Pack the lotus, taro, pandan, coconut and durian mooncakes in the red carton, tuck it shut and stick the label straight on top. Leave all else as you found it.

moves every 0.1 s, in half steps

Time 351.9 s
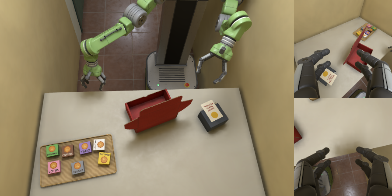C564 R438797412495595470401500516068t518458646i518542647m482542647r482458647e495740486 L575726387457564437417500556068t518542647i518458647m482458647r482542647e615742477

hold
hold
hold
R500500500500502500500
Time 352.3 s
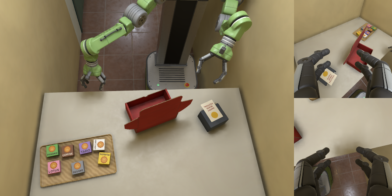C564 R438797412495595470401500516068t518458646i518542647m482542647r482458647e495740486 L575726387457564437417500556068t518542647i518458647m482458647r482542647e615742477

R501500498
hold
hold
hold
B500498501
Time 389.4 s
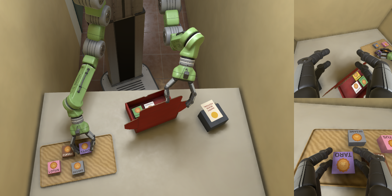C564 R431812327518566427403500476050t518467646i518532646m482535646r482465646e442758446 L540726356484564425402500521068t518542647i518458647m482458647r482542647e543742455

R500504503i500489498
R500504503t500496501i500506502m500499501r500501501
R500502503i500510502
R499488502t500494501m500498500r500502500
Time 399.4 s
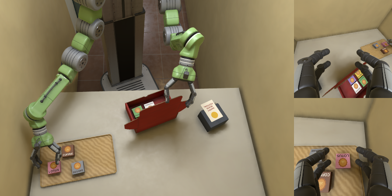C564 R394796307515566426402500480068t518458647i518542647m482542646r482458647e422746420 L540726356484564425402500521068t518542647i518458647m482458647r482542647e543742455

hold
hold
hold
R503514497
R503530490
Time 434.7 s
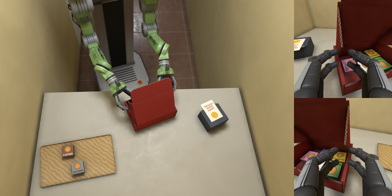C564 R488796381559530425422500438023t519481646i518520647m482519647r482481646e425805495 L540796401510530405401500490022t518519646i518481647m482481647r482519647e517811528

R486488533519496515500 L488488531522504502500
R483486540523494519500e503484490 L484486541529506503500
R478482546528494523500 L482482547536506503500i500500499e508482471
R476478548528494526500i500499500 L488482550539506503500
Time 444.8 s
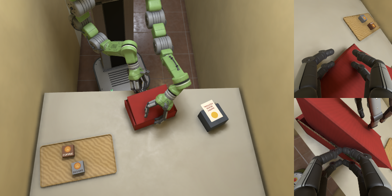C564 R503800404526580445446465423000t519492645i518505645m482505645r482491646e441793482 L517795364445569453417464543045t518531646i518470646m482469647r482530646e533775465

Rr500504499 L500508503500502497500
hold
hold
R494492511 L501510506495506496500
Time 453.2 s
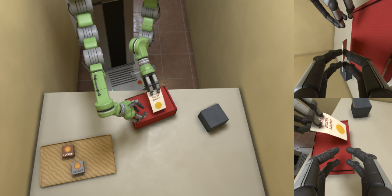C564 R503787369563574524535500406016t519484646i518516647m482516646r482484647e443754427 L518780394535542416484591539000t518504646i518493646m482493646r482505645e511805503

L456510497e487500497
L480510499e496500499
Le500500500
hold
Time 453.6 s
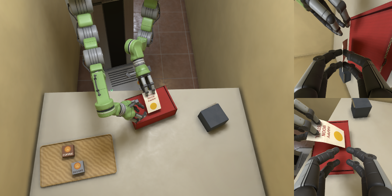C564 R503787368563574524535500406016t519484646i518516647m482516646r482484647e443754427 L514781393535543416484590539000t518504646i518493646m482493646r482505645e509804502

hold
hold
hold
L500500503
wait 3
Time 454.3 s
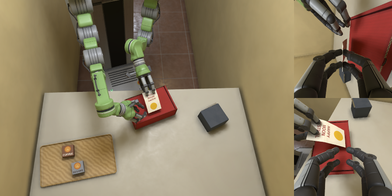C564 R503787369563574524535500406016t519484646i518516647m482516646r482484647e443754427 L514781393534543416484590539000t518504646i518493646m482493646r482505645e509804503

L502518501
R503502503t500502500i500496500m500497500r500503500 L504534501
R517504511500498500500t500504500i500494500m500495500r500505500 L503542505504500501500
R535506521r500505500 L501540508507502504500
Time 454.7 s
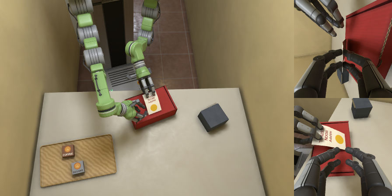C564 R505787370563574524536500407010t519486646i518512647m482513647r482487647e444754427 L515787394534544417483590541000t518504646i518493646m482493646r482505645e510806505

R551510529t500504501i500494500m500495500r500506500 L497536510511502506500
R560512534t500504501i500494500m500495500r500506500 L497532513513500506500
R560514534t500504500i500494500m500495500r500506500 L496528512518500507500
R554520531t500506500m500495500r500505500 L495526509521500509500
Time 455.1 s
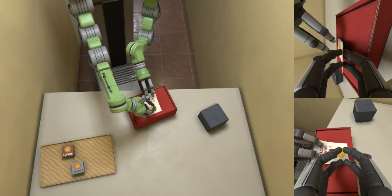C564 R517790376562574524536500407000t519491647i518506647m482508647r482493647e449757431 L514794396531554422480584550000t518504646i518493646m482493646r482505645e510806506

R542526524500498500500t500502499i500497499m500498499r500503499 L498522506519500508500
R530532517t500506498i500492496m500493497r500508496 L499516504513500506500
R518532510i500492497r500508497
R512532507m500494498r500506498 Lt500494497i500509496m500508497r500493497
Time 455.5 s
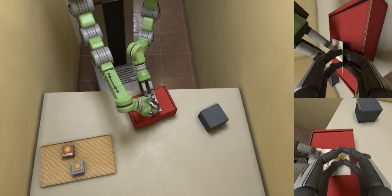C564 R523795378562574525537500407000t519493647i518505647m482507646r482495646e453760432 L514797396530561427477579557000t518504646i518493646m482493646r482505645e510804503

R505520504 Lt500498499i500503499m500503499r500497499
Lt500501500i500499500m500499500r500501500
Ri500494497 Lt500501500i500499500m500499500r500501500
Rt500504498m500495498r500505498 Lt500502500i500498500m500498500r500502500
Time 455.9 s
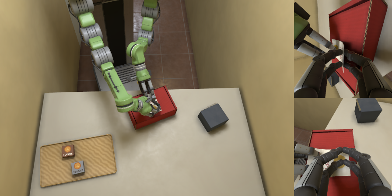C564 R523796378562574524537499407000t519493647i518505647m482507646r482495646e453761433 L514797397530561427477579557000t518506646i518491646m482492646r482506645e510804503

Lt500503500i500497500m500497500r500503500
Rm500496498r500504498 Lt500508500i500494500m500494500r500507500
Ri500495497 Lt500515500i500488501m500488501r500515501
Rm500496499 Lt500522499i500484500m500484500r500522500
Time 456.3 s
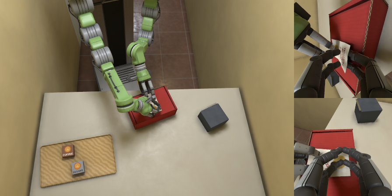C564 R523796378562574524537499407000t519493647i518505647m482506645r482494646e453761433 L514797396530561427477579557011t518514647i518486646m482486646r482512645e510804503

Rt500503498m500497499 Lt500526498i500481500m500481500r500529499
Ri500495498 L498506506t500528497i500482500m500482500r500535499
Rr500505499 Lt500526498i500488501m500488501r500535499
R500516503 Lt500524499r500534499
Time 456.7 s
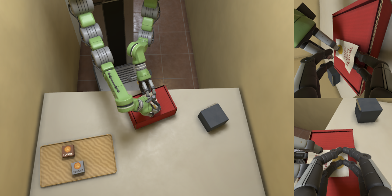C564 R523796379562574525537500407000t519493646i518505646m482506645r482493646e453761433 L514794396530560426477580555052t518534643i518466647m482465647r482529644e510803502

Rt500504498i500494497m500496498r500507498 Lt500521500i500498500m500498500r500532498
Ri500493497m500495498r500507498 L496522507506500499500t500519501i500498500r500530498
Rm500496498 L498522506509500502500t501518502r500530498
L499520504512500502500i500498500r500530498
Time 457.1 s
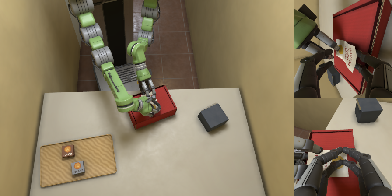C564 R523796379562574525537500407000t519493646i518505646m482506645r482493645e453761433 L514793396529562427476578557055t518537643i518466647m482464647r482535646e510803501

Rt500506497i500490495m500492497r500510496 L497518503515500504500t500505503i500504499m500504499r500505501
Rt500508496i500488493m500490495r500513494 L497514503516500505500t500497503i500509499m500510499r500493500
Rt500507496i500488494r500512495 L499510504515498504500t500492501i500514497m500515497r500485498
Rt500504498i500493497m500495498r500508497 L499504504512498504500t500496501i500509499m500509499r500491499
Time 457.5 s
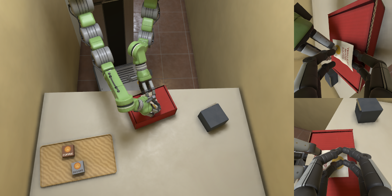C564 R523796379562574525537500407000t519493645i518504646m482505645r482494645e453761433 L514795396527569433474572564039t518531645i518476645m482475645r482526645e510800497

Rt500501499i500498499m500499500r500503499 L499498504510498503500t500496500i500507499m500507499r500493499
Rt500501499m500500499 L498492506509500505500t500506501i500487502m500488502r500514502
Rt500501499m500500499r500502499 L497494510m500487502r500518502
Rm500501500 L496492515t500506501r500520501
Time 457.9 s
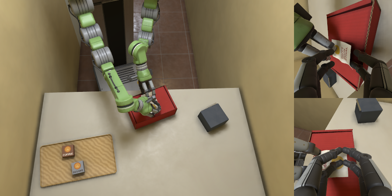C564 R523796379562574525537500407000t519492645i518505646m482506644r482493645e453761433 L513794397525573436473568568051t518535646i518468646m482467646r482532647e509798494

Rm500499500r500503500 L492492522
Rr500503500 L492492519r500502499
L492492519r500497500
L492492519r500495500
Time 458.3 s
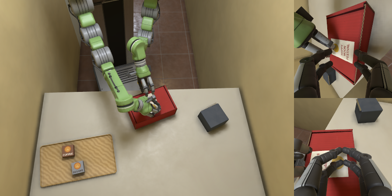C564 R523796379562574524537500407000t519492645i518505646m482507644r482493645e453761433 L512791401525573437473568568055t518536646i518465646m482465647r482538646e509798496

L496496515
Le496502492
Ri500497499
Rr500503500
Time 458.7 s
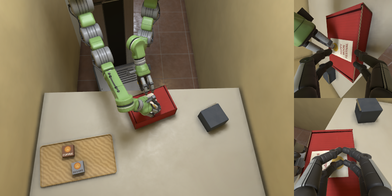C564 R523796379562574524537500407000t519492645i518505646m482507644r482493645e453761433 L511791403526573437473568568055t518536647i518465646m482464647r482536647e509798497

R499512502 L502500501
R499500502 L511494509
R496488505500502500500 L523484519
R492484519500506500500 L542472531500502500500
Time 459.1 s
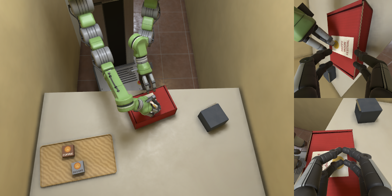C564 R523795379562574524536500407000t519492645i518505646m482507645r482494646e453761433 L515788405525573437473568568055t518536647i518465646m482464647r482536647e510798497

R484490541500512500500r500503499 L557466541500504500500
R480498559500518500500t500497501i500502501m500505502r500497501 L572464548500506500500e530494511
R479504563500520500500t500499501m500502502r500499501 L584464548500508500500e535494511
R485516544500514500500t500500501m500501501e481548549 L590466548501510498500e540488512
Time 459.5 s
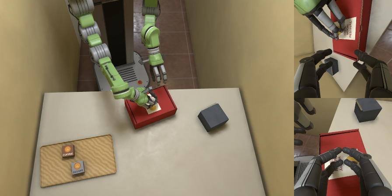C564 R519794390565575516524499403000t519490646i518506647m482510647r482492646e448770445 L530780414522573435476568569055t518536647i518464646m482464647r482536647e516797500

R494526521t500502500i500500501m500498500 L590468545501512498500e541486513
R499524504t500503500i500499500m500497500r500501500 L579472539500510500500
R500510500t500503500m500497500r500502500 L569474533500508500500
R499498502t500503500m500497500 L551482526
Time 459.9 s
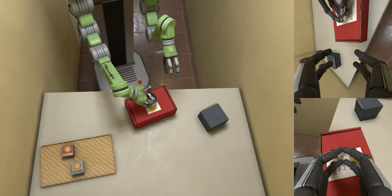C564 R519796391565574515523499403000t519493647i518507647m482508647r482493647e447774448 L545774422517573434481568571055t518536647i518464646m482464647r482536647e523794503

R499486504t500502498i500494497m500497498r500504498 L536488519501504498500
R493484518501506498500t500506497i500488495m500491496r500509496 L517494511
R488492534501514498500t500505497i500490495m500493496
R482502547500518500500t500503499i500494498m500496499r500504498
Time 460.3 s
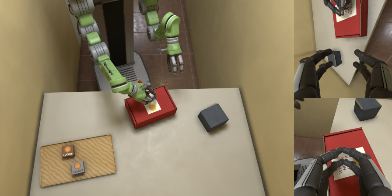C564 R517794395566574511517500401000t519493646i518505646m482507646r482495646e446775451 L549773423516573434483568571055t518536647i518464646m482464647r482536647e526792504

R481506549500518500500i500495498
R486518533500512500500t500502499
R494528513i500495498m500496498
R500522503
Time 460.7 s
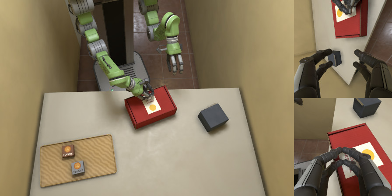C564 R515796400567574506510499400000t519492646i518505647m482506646r482494646e442780460 L549773423517573434482568571055t518536647i518464646m482464647r482536647e525792504

R499508502
R499496502m500497499
R497482500i500496498m500497499r500503499
R488470496t500495500i500504500m500504500r500496500
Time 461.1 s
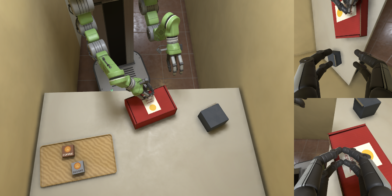C564 R515794400567574506510500401000t519492646i518505647m482507646r482494646e442780460 L549773423517573434482568571055t518536647i518464646m482464647r482536647e525792504

R474468491t500483501i500519501m500517501r500482501
R453468482t500477501i500528501m500526501r500473501
R435466475t500479500i500525500m500523501
R420464468
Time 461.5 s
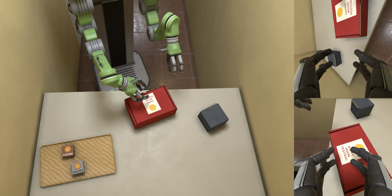C564 R505787396567574506510500400045t519469647i518530647m482530647r482470647e439775457 L549773423517573434482568571055t518536647i518464646m482464647r482536647e525792504

R413464465e469472475
R418466467t500499500
R429472470
R447480480t500501500i500499500
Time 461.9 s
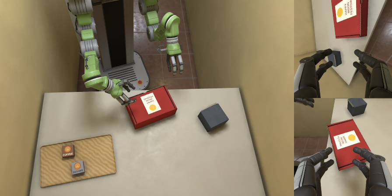C564 R489780389567574507510500401051t519466647i518534647m482534647r482467647e433770453 L549773423517573434482568571055t518536647i518464646m482464647r482536647e525792504

R463486488i500499500m500499500
R481494495
hold
hold
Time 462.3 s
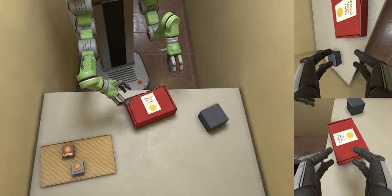C564 R485779388567574507510500401050t519467647i518533647m482533647r482467647e431767452 L549773423517573434482568571055t518536647i518464646m482464647r482536647e525792504

hold
hold
hold
hold
